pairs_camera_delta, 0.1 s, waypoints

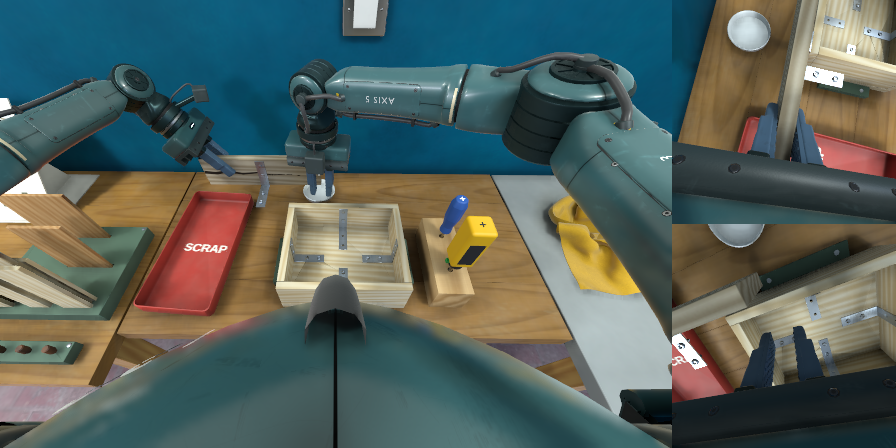R -31 -74 560, 0 62 79, 99 12 -9, 22. L -236 -127 594, 57 51 64, -1 79 -61, 15. Base. Head 0 52. Camera 1343, 0 -62 -79

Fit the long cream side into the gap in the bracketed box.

R: position x=-10 y=+0 z=-1 rotation rx=+0.0 ry=-4.3 rz=-5.5 | L: position x=+31 y=-1 z=-1 rotation rx=-0.4 ry=-0.2 rz=+0.2 grip=-15 | base forward=+0 left=+0 turn_left=+0.0
